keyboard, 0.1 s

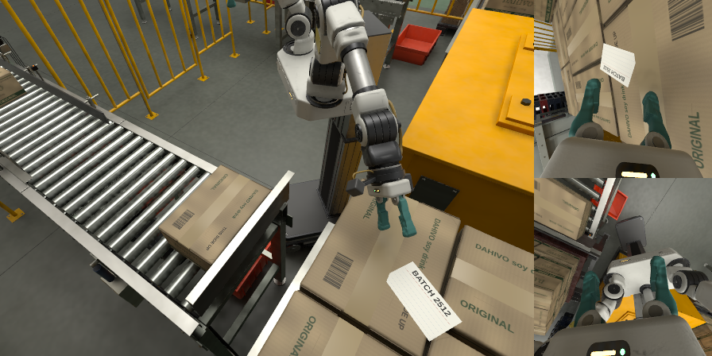R -124 313 937, 0 100 0, -19 0 98, 72. L 227 510 283, 18 66 -73, -26 75 61, 60. Camera 1836, -4 77 63, 100 5 0

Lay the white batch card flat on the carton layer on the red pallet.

L> a1 r10 w3
